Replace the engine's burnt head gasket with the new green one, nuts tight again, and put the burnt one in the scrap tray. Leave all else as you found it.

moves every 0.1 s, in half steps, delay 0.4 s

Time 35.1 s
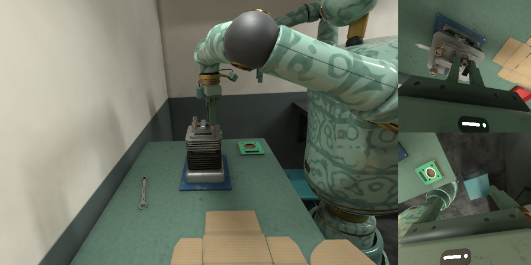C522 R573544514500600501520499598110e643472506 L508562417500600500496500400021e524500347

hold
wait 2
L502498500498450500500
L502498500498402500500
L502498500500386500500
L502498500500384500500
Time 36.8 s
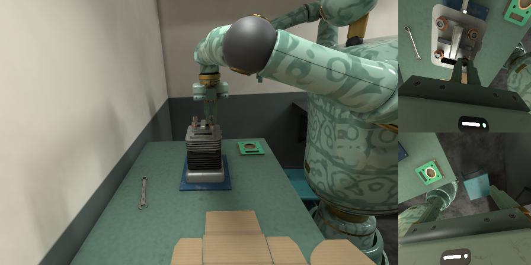C522 R573544514500600501520499598110e643472506 L508562417500600500599500513012e523503346

L502498500500384498500
L502498500498384500500
L502498500498382500500
L502498500500382500500
L502498500500384500500
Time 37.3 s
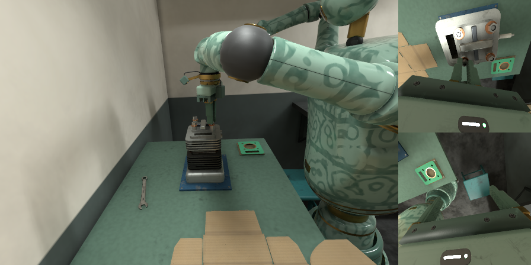C522 R573544514500600501520499598110e643472506 L508562417500600500521500598012e521507346

L502498500500384500500
L502498500500384500500
L502498500500384498500
L502498500500384500500
L502498500500392500510
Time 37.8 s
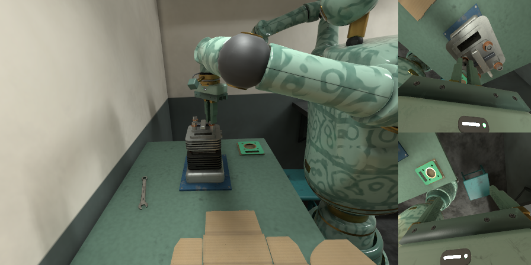C522 R573544514500600501520499598110e643472506 L508562417500600500421500562012e520510346

L502498500500432498509
hold
L500500500500498500500
hold
hold
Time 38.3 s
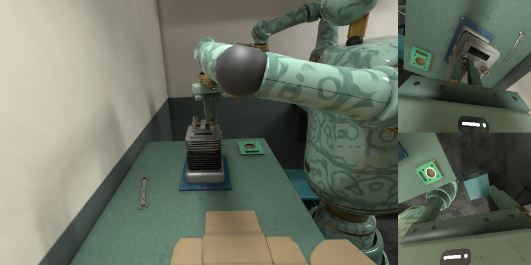C522 R573544514500600501520499598110e643472506 L508562417500600500405500469022e519513346

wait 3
L500498498500548500500
L500498498500596500500
L502498500502610500500
L502500500502612500500
L500500500500612500500
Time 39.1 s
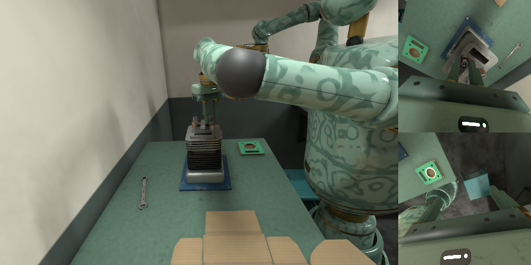C522 R573544514500600501520499598110e643472506 L508562417500600500407500464021e519513346

L500498500500612500500
L502498500502612500500
L502498500502612500500
L500500498500612502500
L500500500500614502500
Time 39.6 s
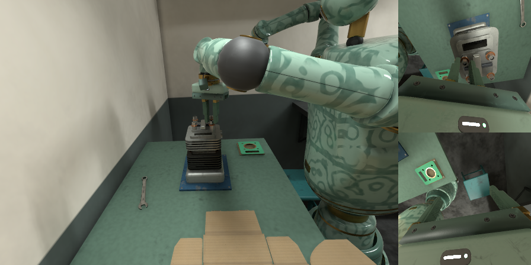C522 R573544514500600501520499598110e643472506 L508562417501600500423501564021e521508346

L500498500500614500500
L502498500502612500500
L500498498502612500500
L500500498500612500500
L500500500500612500500
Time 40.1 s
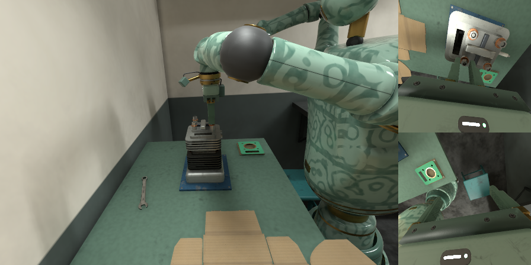C522 R573544514500600501520499598110e643472506 L508562417500600500521500598021e522505346

L502498500500612500500
L502498500500612500500
L500498500502612500500
L500500498502612500500
L500500498500606500500
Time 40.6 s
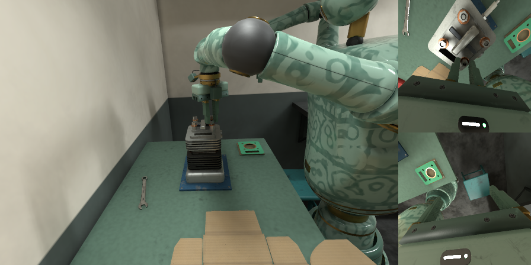C522 R573544514500600501520499598110e643472506 L508562417500600500596500528021e523503347

L502500500500566500500
L502498500500522500479
hold
hold
hold
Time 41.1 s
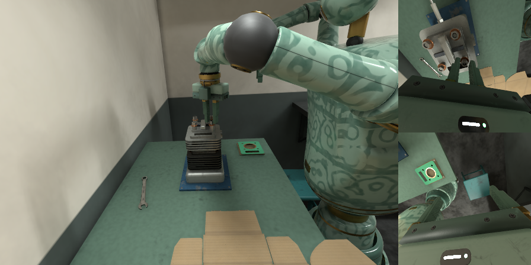C522 R573544514500600501520499598110e643472506 L508562417500600500579500438021e523501347

hold
hold
L500500500500450500500
L500500500500402500500
L500498500500386500500
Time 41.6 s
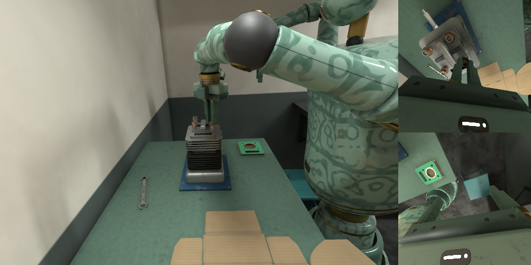C522 R573544514500600501520499598110e643472506 L508562417500600500572500431012e523501347

L500498500500384500500e494514497
L502498498500384500500
L502498498500384500500
L502498500500384500500
L502498500500386500500
